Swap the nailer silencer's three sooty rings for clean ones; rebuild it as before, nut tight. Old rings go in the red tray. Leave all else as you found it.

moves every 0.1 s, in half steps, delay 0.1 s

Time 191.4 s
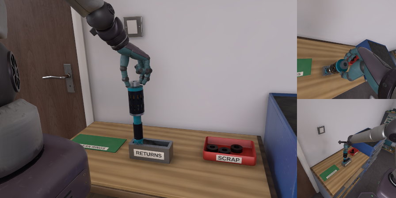C517 R487543442499600498575502566042t515518624i524575625m506575625r490541566l479539560e427440363

R500494500504426500500e630466458
R502494498502430500500
R504496498502432500500e638488459
R504494498502432500500e636498460
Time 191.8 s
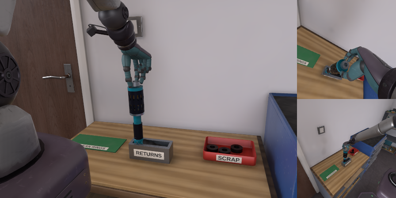C517 R487543443501600499536501593042t515518624i524575625m506575625r490541566l479539560e454432355

R502494500502432502500e626508465
R502494500502426502500
R502496500502410502500e633534472
R502496500502396502500
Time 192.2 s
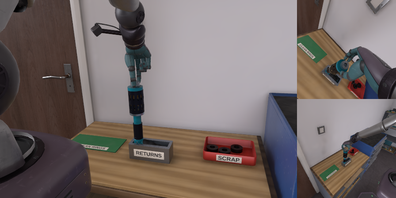C517 R487542443501600499502501600042t515518624i524575625m506575625r490541566l479539560e469433351

R502494500502380502500
R502494500502366502500e612578522
R502496498502358502500
R502498498500352502500
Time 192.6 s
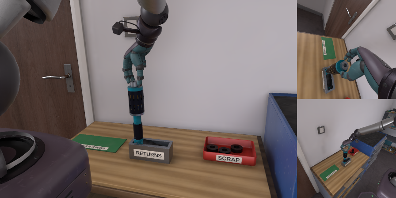C517 R487542443501600500438501579042t515518624i524575625m506575625r490541566l479539560e490442349

R500500496500352502500
R500502496498352502500
R500504496498352500500
R500504496496354500500
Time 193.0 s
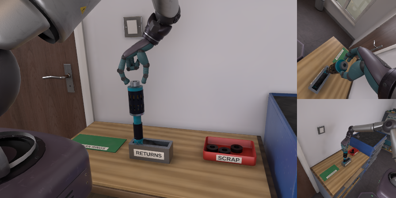C517 R487541444500600502400500507042t515518624i524575625m506575625r490541566l479539560e500458361

R498502496496368500500
R498500496496388500500t500503500i500497500m501498500
R498500496496424500500t500505500i500496500m501496500
R498500496498458498500i500496500
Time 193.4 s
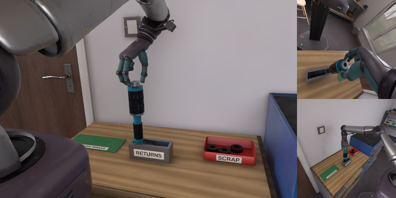C517 R487542443499600501420500439039t515520624i524573625m506574625r490541566l479539560e495471376

Rt500504500i500496500m500496500
Rt500504500i500496500m500496500
Ri500496500
Rt500504500i500496500m500496500
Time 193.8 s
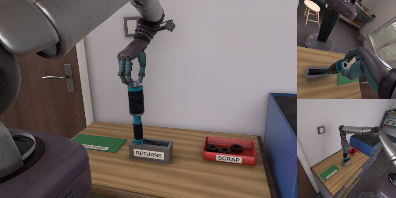C517 R487542443500600500428500430028t515525624i524567625m507568625r490541566l479539560e492473380

Rt500499500i500496500
Rt500502500i499500500m499500500
Rt500509498i499498499m500499499r500500499l500500499
Rt501515496i499495498m500496498r500500497l501500497
Rt501516496i499493498m500494498
Ri499492498m500493498r500500497l501501497
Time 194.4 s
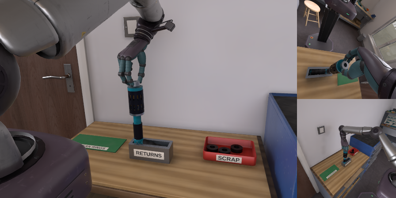C517 R487542443500600500428500430026t515527624i524567625m506568625r490541565l479539558e492473380

Rr500500497
Rr500500497l500500498
Rr500500497l500500498
hold
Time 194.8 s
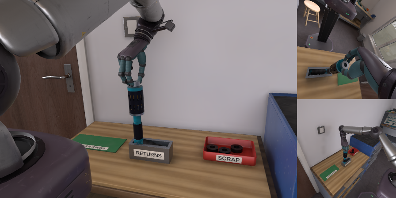C517 R487542443500600500428500430025t515527624i524567625m507567625r490540560l479540555e492473380

Rr500501497l500501498
hold
R500498496500510500500
R500498496500538500500r499501498l500501498
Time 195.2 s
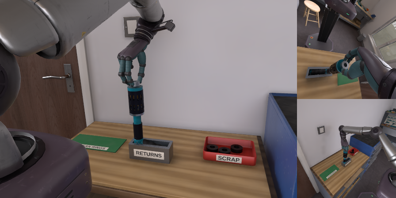C517 R487542443500600500428500430025t515527624i524567625m507567625r491541557l479541552e492473380

R502498496500572500500
R502498496500610500500
R502498496500636500500
R500498496502652502500
